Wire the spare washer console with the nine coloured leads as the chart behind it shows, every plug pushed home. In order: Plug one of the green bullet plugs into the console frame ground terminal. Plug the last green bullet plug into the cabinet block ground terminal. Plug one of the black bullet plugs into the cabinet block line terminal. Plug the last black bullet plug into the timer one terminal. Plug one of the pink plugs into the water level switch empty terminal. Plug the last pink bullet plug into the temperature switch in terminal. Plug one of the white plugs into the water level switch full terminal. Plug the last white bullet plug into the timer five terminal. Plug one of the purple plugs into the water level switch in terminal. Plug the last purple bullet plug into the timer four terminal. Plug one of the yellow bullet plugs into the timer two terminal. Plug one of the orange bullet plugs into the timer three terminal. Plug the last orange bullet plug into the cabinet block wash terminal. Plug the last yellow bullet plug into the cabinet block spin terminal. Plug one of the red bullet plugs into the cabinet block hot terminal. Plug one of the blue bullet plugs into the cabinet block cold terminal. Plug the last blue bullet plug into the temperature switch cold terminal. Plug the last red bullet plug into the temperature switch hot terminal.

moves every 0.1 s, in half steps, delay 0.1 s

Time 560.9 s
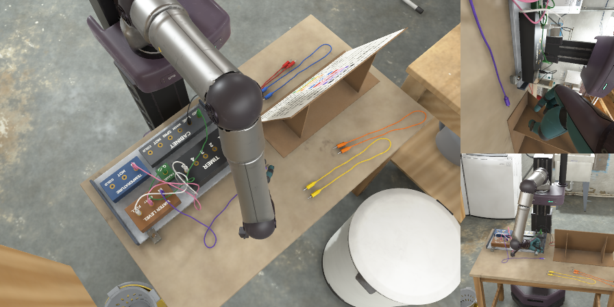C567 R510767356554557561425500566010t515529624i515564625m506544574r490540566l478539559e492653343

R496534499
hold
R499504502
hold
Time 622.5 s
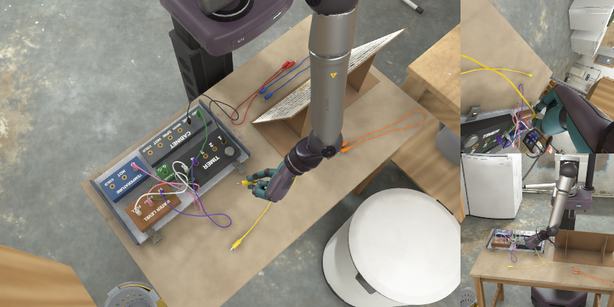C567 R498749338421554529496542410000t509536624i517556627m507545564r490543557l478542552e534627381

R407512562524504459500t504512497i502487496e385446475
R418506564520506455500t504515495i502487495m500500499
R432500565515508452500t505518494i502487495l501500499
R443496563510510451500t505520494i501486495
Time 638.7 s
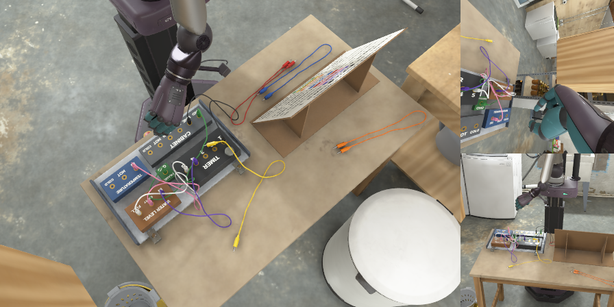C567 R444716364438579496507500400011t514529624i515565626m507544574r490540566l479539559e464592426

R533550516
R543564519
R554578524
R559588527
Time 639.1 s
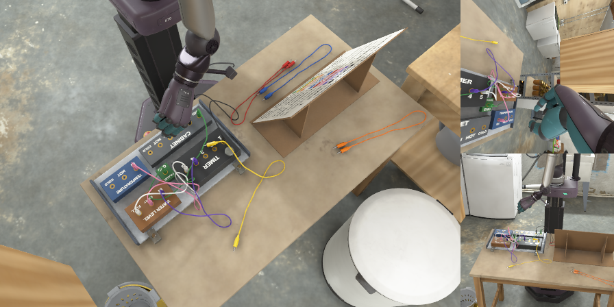C567 R449723366438578496507500400011t514529624i515565626m507544574r490540566l479539559e470597422

R564596531
R566598532
R564596531501500498500
R559588527
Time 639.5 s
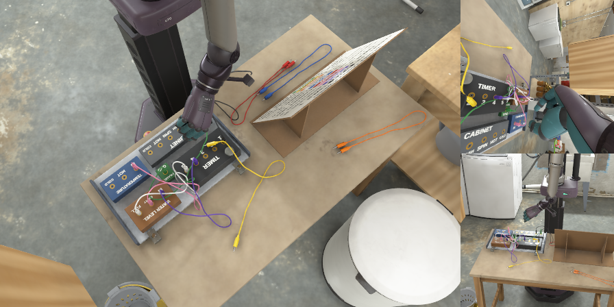C567 R459738370438578496507500400011t514529624i515565626m507544574r490540566l479539559e484609414

R551576524
R542564520
R533550516
R524538512
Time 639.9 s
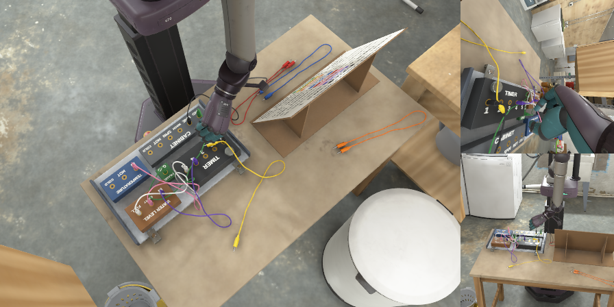C567 R469752374438579496507500400011t514529624i515565626m507544574r490540566l479539559e494622411

R513522506
R505510503
hold
hold
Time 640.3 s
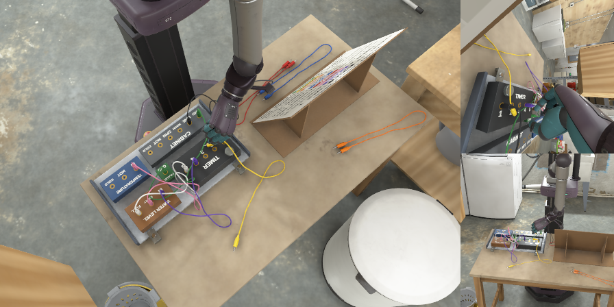C567 R472757376438579496506500400011t514529624i515565626m507544574r490540566l479539559e498627410

hold
hold
hold
R498498499
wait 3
R499512502497498498500
R498526503494496498500
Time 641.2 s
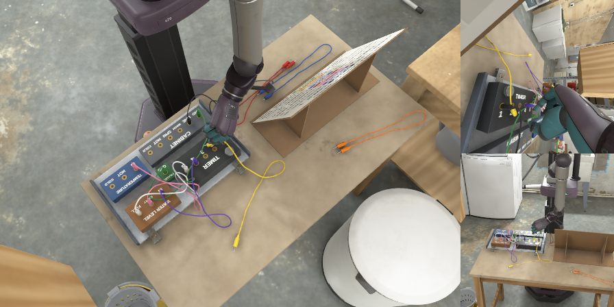C567 R472757376439579496507500400011t514529624i515565626m507544574r490540566l479539559e498626410

R498538503492494497500
R496542502492494497500
R497544500
R497544500497498498500
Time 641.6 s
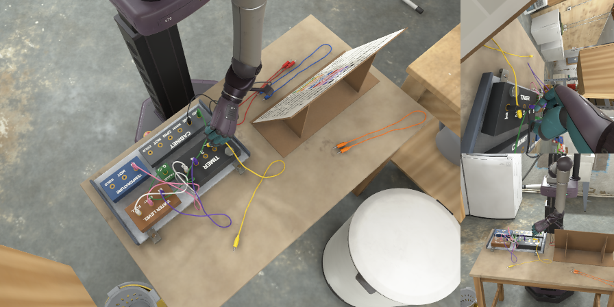C567 R472762376440579492509496400011t514529624i515565626m507544574r490540566l479539559e501633410

R497540500
R496534502t501500501
R499526502
R499518502t501500500
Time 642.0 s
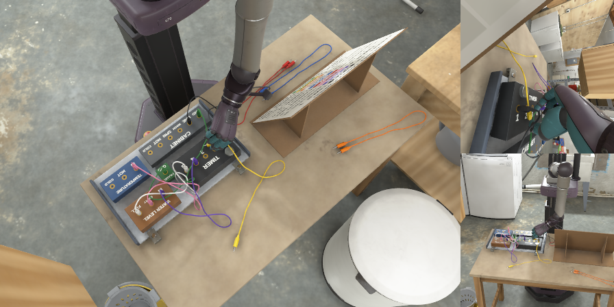C567 R472769376440580490510495401011t514528624i515565626m507544574r490540566l479539559e504640408

hold
R497504500
hold
Rt500505500i500494500
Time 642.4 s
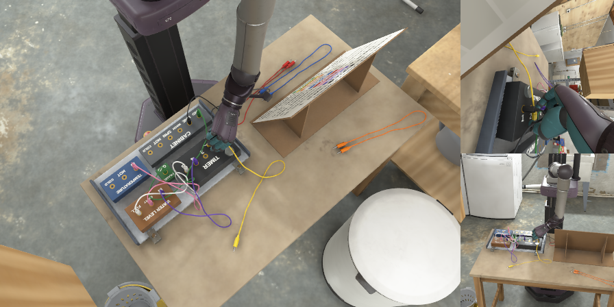C567 R472772376440580490510495401011t515529624i515565626m507544574r490540566l479539559e505643408

hold
Ri501493500
Rt500504500i501493500
Rt500504500i501494500
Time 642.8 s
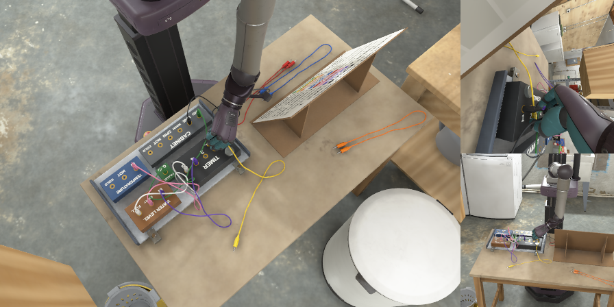C567 R472772376440580490510495401003t515533624i516559626m507544574r490540566l479539559e505643408

Rt500501500i500497499
Rt501507498i501491497m500500499r500500499
Rt501512497i502487496m500500497r500500497l500500497
hold
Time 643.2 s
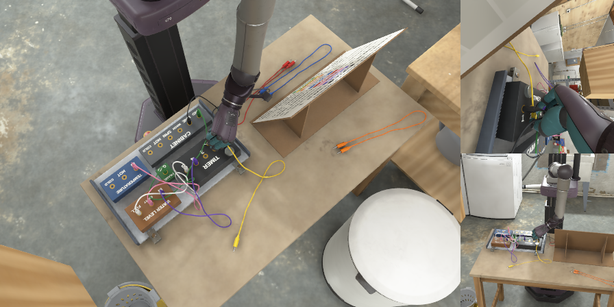C567 R472772376440580490510495401002t515534625i516556626m507544574r490540565l479539559e505643408

Rt501511497m500500497r500500497
Rm500500497r500500497l501501498
Rt501511497m500500497l501501498
Rm500500497r500500497l500501498
